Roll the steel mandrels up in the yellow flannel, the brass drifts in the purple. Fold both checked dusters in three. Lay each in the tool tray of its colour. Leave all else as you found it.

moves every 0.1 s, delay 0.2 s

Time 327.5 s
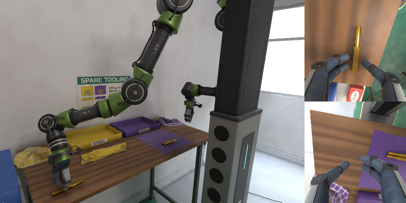C512 R570596557500600500445500416024t500479645i512520646m488520647e628529490 L418618404500600500572500431028t500523645i512478646m488478647e483528430

L501501500
L501504500
L501506500
L501507500
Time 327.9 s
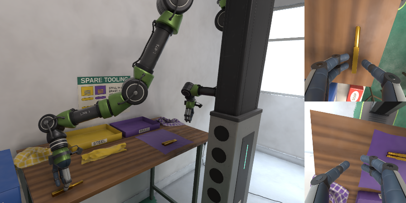C512 R570596557500600500445500416024t500479645i512520646m488520647e628529490 L418619404500600500572500431028t500523645i512478646m488478647e483528430

L501507500
L502507500
hold
hold
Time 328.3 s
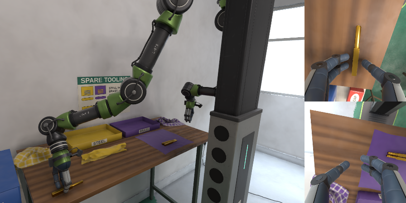C512 R570596557500600500445500416024t500479645i512520646m488520647e628529490 L418622404500600500572500431028t500523645i512478646m488478647e482527430

hold
hold
Lt500496500i500504500m500505500
Lt500495500
Lt500495500i500504500m500505500
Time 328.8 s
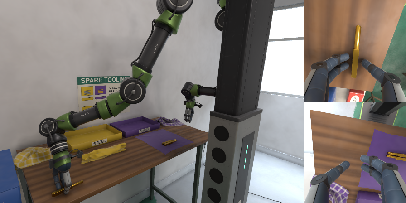C512 R570596557500600500445500416024t500479645i512520646m488520647e628529490 L418622404500600500572500431026t500522645i512479646m488479647e481527430

Lt500495500i500504500m500506500
Lt500495500i500504500m500505500
Lt500495500i500504500m500506500
Lt500495500i500504500m500506500
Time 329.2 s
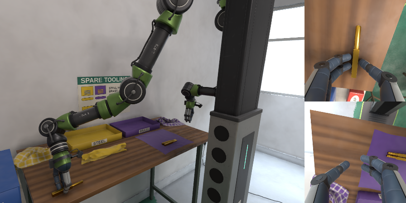C512 R570596557500600500445500416024t500479645i512520646m488520647e628529490 L418622404500600500572500431014t500516645i512484646m488486647e481527430

Lt500501500i500504500m500501499
Lt500499500i500501500m500503499
Lt500489495i500506497m500510496
Lt500479490i500513494m500516493
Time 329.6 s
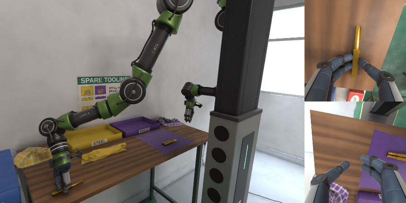C512 R570596557500600500445500416024t500479645i512520646m488520647e628529490 L418622404500600500572500431012t500515646i512486647m488487647e481527430

Lt500474485i500518491m500521490
Lt500476487i500518492
Lm500521490
hold
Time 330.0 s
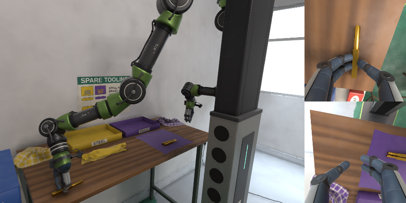C512 R570596557500600500445500416024t500479645i512520646m488520647e628529490 L418622404500600500572500431007t500512644i512487646m488488647e481527430

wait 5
L502488502
L505478505
L512476512500501500500
L521480520
